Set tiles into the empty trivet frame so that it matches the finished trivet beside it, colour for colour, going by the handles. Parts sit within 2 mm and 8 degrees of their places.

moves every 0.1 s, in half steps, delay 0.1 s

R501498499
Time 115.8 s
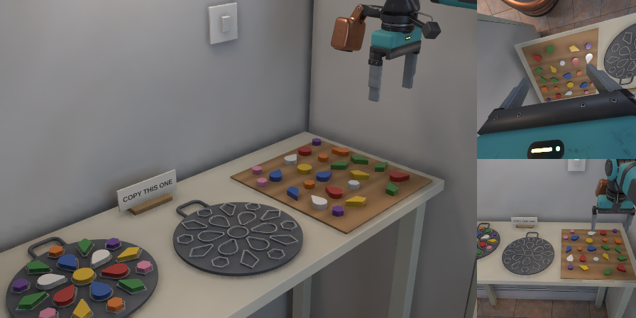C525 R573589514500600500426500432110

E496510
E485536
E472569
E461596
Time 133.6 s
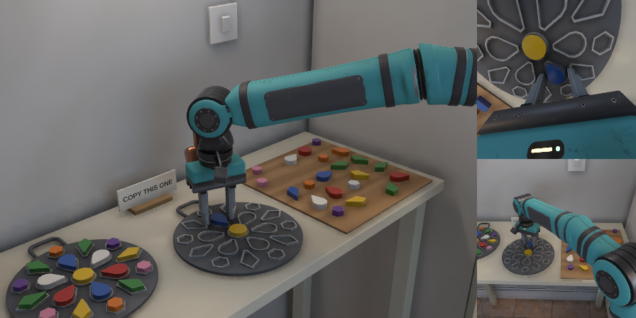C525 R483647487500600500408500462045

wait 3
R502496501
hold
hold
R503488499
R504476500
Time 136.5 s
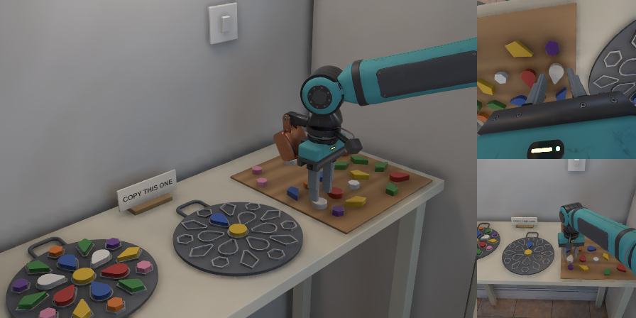C525 R538642503500600500434500425040

R502522499
R502516499
R502508499
hold
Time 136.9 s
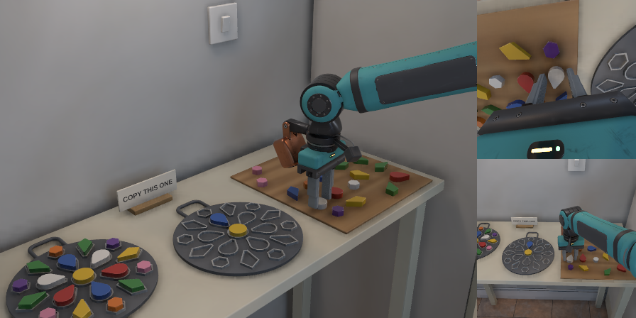C525 R537646503500600500434500425040

hold
R503498500500500500460
hold
hold
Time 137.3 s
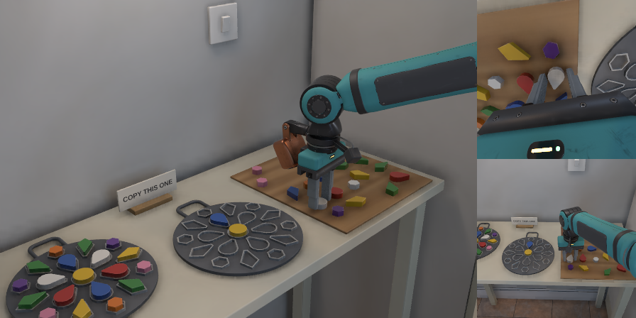C525 R537647503500600500434500425030

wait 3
R503488500
R502478499
R496462495500506500500
R485452492500514500500
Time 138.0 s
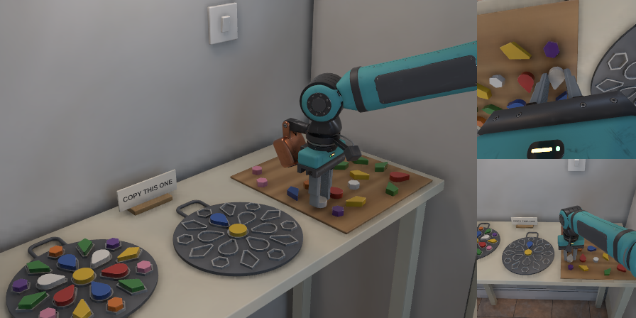C525 R537645503500600500434500425030

R459452478500538500500
R431460463500562500500
R401474447500588500500
R379486437502604501500
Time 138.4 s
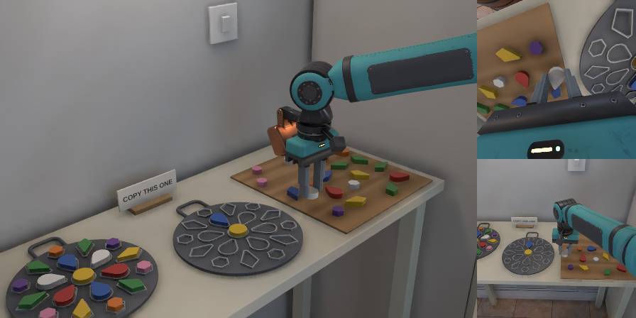C525 R530638499500600500419500441030

R367494430500614500500
R364498428499618502500
R364500428500620502500
R366504427500620502500
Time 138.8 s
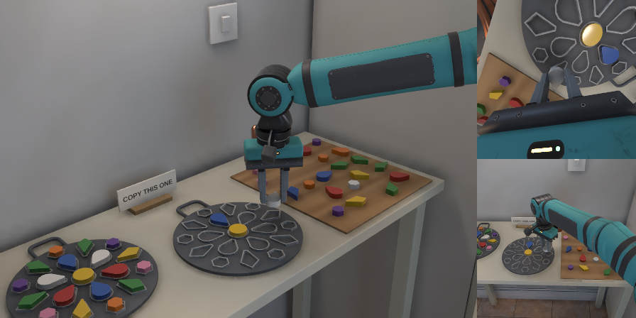C525 R509637488501600500400501500030

R368510429500620502500
R373516432499616502500
R393518443499604503500
R419516458498586501500
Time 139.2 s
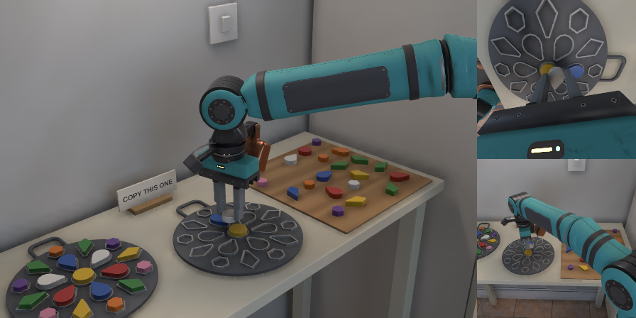C525 R487639477500600501421500562030

R452510473499558501500
R476504487499534502500
hold
hold
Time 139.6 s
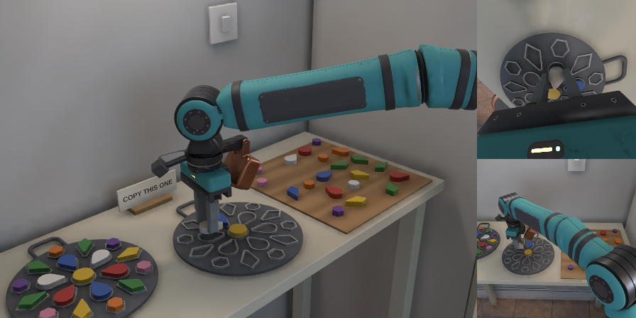C525 R479642472500600500445500584030

R503498499
hold
hold
hold
R502502501
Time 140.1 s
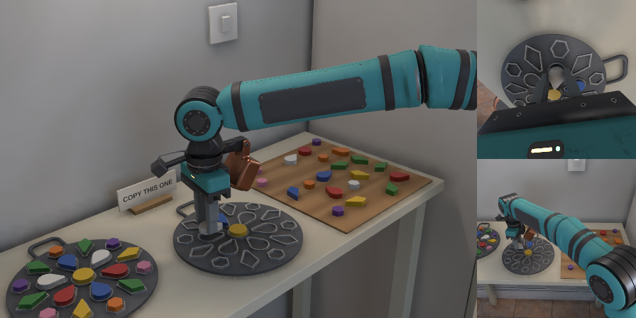C525 R479642472500600500446500584030

R500508500
R500514500
R502516501
R503514499
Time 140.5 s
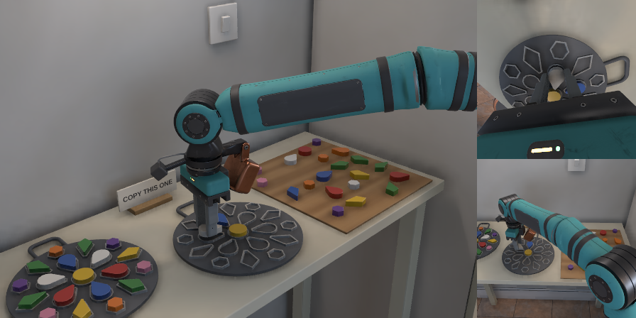C525 R478644472500600500446500584030

R504512500
R503508499
R503506499
hold
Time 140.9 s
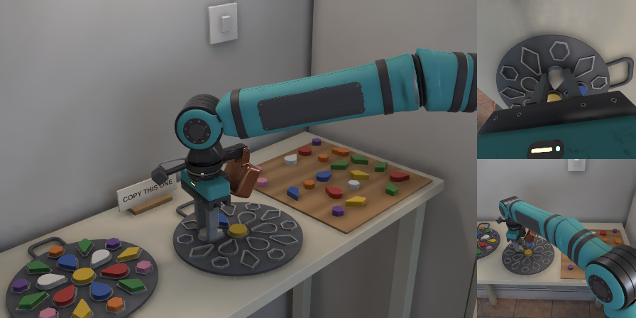C525 R478646472500600500446500584030

hold
R503500499500500500515
R503498499500500500507
hold
hold
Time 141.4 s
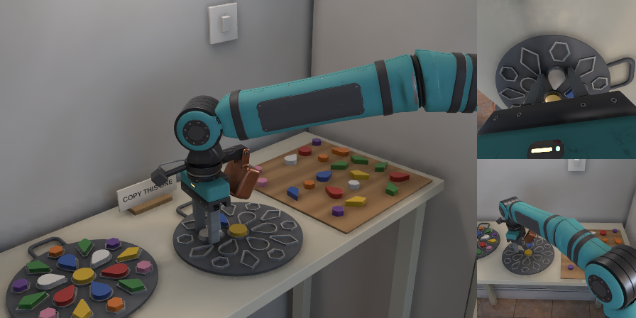C525 R478647472500600500446500584044

hold
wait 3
R502488501
R503476502
R510460504500496500500
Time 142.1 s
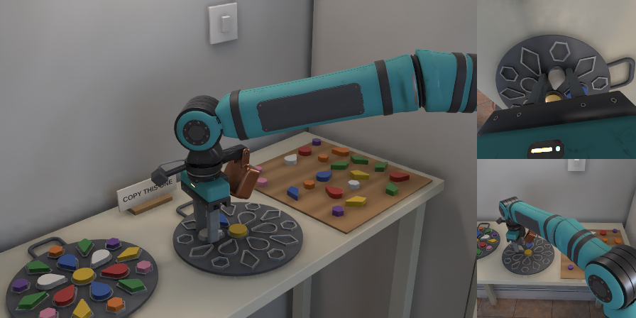C525 R478646472500600500446500584037

R520448510500490500500
R544448524500472500500
R573458541500456500503
R605474560500438500500
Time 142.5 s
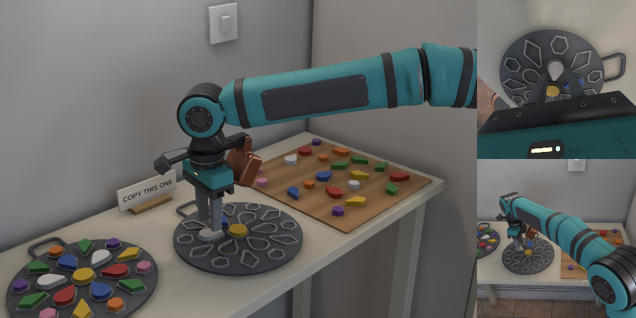C525 R481640474500600500442500581037

R624484573500426500500
R635492579500418500500
R640496582500416500500
R640498581502416499500
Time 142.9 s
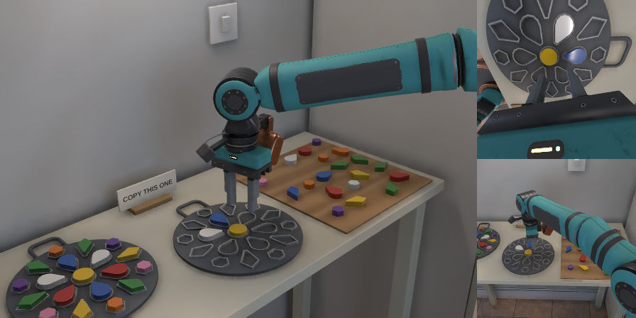C525 R498636484500600500416500554040

R641498580502416499500
R641500582502414499500
R641504582502414500500
R638510581502414500500
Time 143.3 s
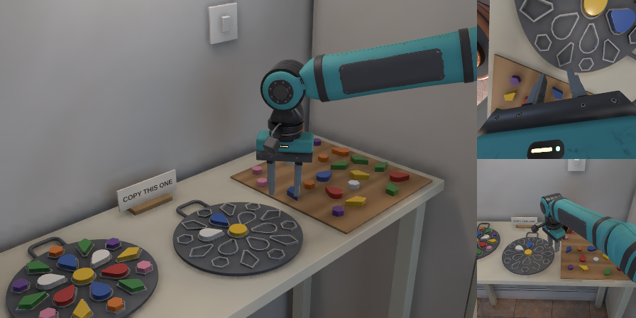C525 R520637497500600500400500510040

R632514575502418500500
R612516565500428500500
R584516550500440500500
R552512531501460498500
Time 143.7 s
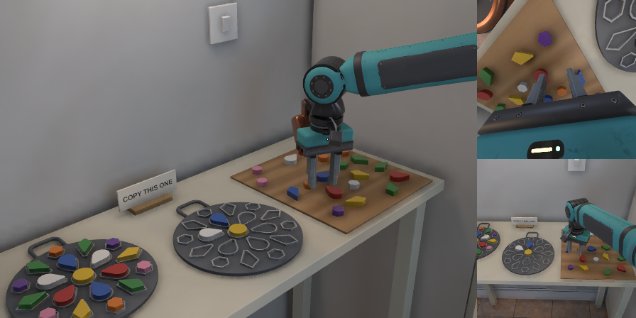C525 R541639510499600500407499464040

R528508516501476498500
hold
hold
hold
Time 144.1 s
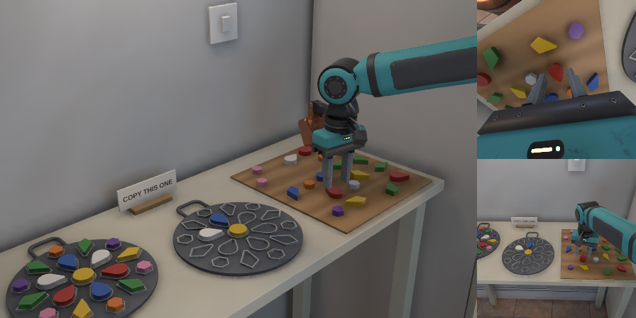C525 R548641514500600500415500448040

hold
R501504498
R501512498502500501500
R501522498
R502526501
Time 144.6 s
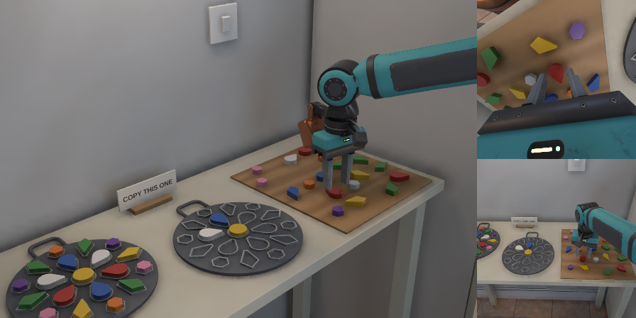C525 R548642514500600500415500447040

R502524501
R502516501
R503508499
hold
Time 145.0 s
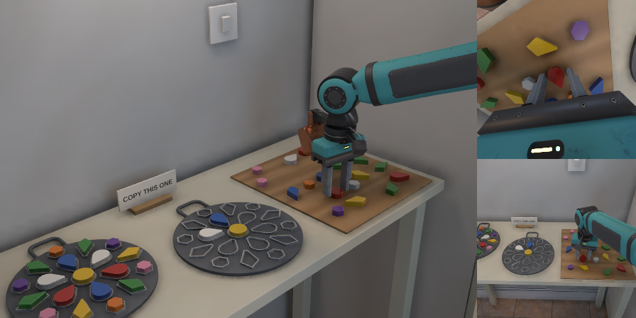C525 R548646514500600500415500447040

hold
R501498498500500500460
hold
hold
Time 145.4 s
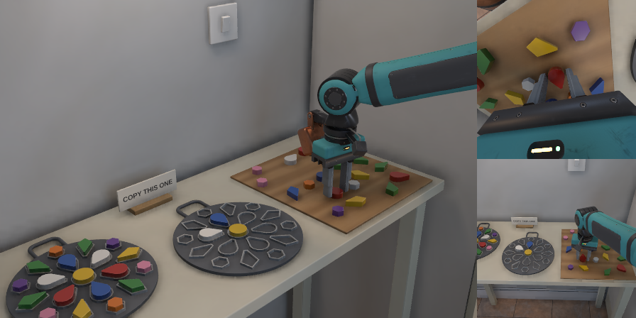C525 R548647514500600500415500447030

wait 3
R502488501
R503478499
R498462496500502500500
R490450486500506500500
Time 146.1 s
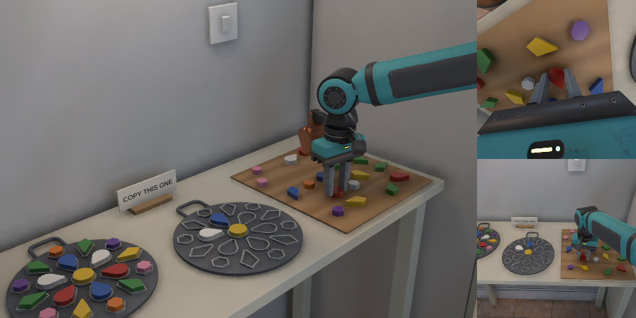C525 R548645514500600500415500447030

R464450466500518500500
R440460445500528500500
R415474423500540500500
R399488407499548502500
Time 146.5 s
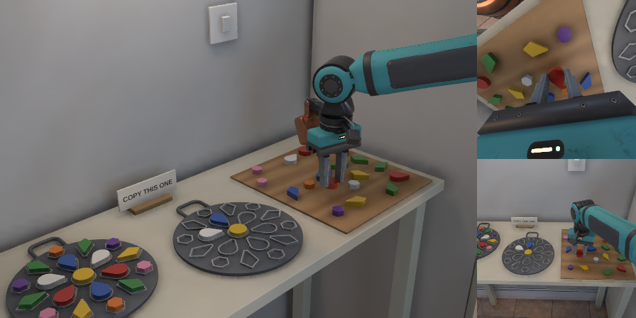C525 R543638510500600501411500454030

R390494398499552502500
R386498394499554502500
R385498392498554501500
R385498393498554502500
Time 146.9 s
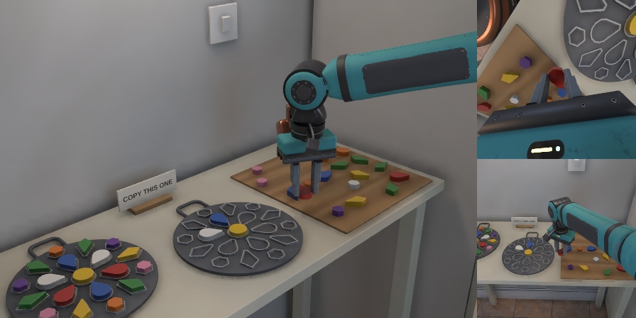C525 R526637495500600501402500480030

R384500395498554502500
R385504394500554502500
R387512397500554502500
R393516400498554502500
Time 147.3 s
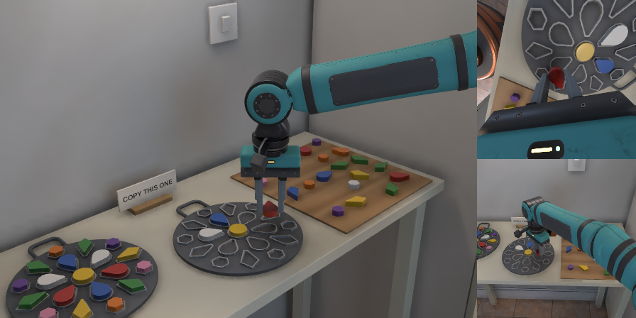C525 R507637478500600501401500510030

R410518417498548500500
R432516437498540501500
R460512463498526501500
R482506481
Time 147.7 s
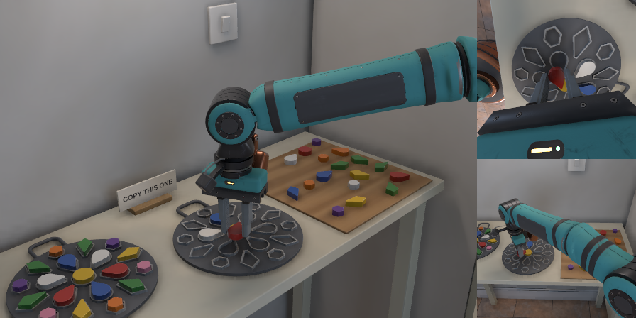C525 R491641463501600501407500537030

hold
hold
hold
hold
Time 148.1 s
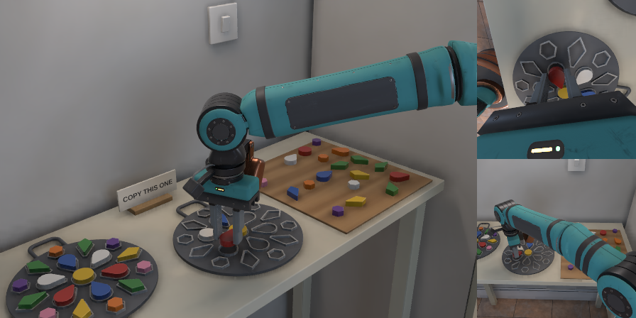C525 R489642461500600500410500543030

R502502499
R502508499
R502514499500502500500
R502516499
R502514499
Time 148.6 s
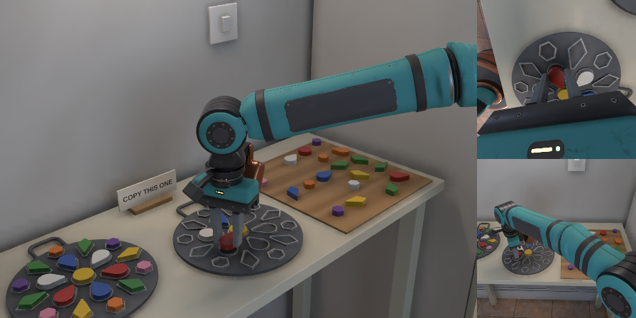C525 R489643461500600500410500543030

R502512499
R503508501
R503506501
hold
